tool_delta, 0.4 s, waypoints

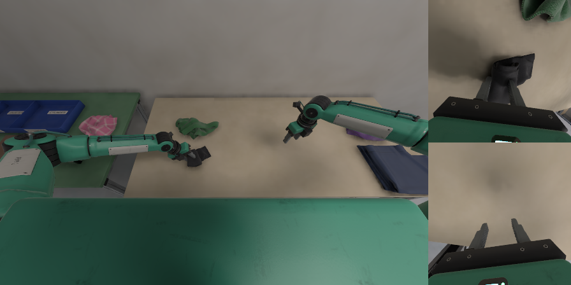R 382 588 397, -1 100 0, 94 0 35, 54. L -136 722 360, 42 90 7, 88 -43 18, 38. Base. Head 0 57. Camera 1548, 0 84 54, 100 0 0

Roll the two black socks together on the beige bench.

R500500500 L501503503484500500492 B500500500 E500500
